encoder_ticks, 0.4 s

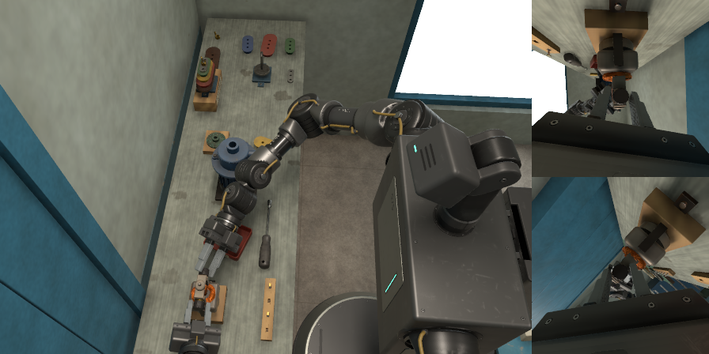R joints 42 39 -72 99 -13 6 -9, 536 -44 138, 34 91 -25, -57 -1 -82, 33. L joints 50 37 -69 93 -35 13 31, 537 56 137, 13 -90 -42, 97 2 25, 33. Torso joints 784. Base. Camera 325 388 1265, 6 -54 -84, -100 -9 -1
2531,2490,1232,3170,1898,2117,1950,33,2620,2472,1268,3103,1645,2191,2404,33,784,0,0,2048

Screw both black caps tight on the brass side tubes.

2433,2436,1196,3039,2188,2362,1355,28,2735,2325,1232,2744,1341,2533,2730,28,784,0,0,2048
